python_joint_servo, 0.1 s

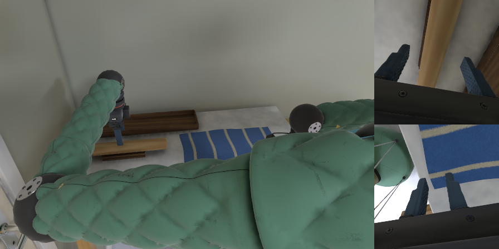R joints 56 28 -86 120 -123 94 7, 527 38 66, 0 0 -100, 99 -13 0, 28. L joints 46 53 -46 79 65 -91 -80, 837 554 94, 0 0 -100, 99 -11 0, 80. Torso joints 846. Base. Camera -28 496 714, 80 -18 -57, -23 -97 -2
right.servo_j([0.982, 0.489, -1.501, 2.097, -2.139, 1.643, 0.123])
right.gripper.move(0.028)
left.servo_j([0.810, 0.928, -0.809, 1.388, 1.131, -1.587, -1.398])
left.gripper.move(0.080)
torso.move(0.846)
base.move(0.000, 0.000, 0.000)

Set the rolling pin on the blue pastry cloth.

left.servo_j([0.793, 0.917, -0.814, 1.362, 1.120, -1.557, -1.411])
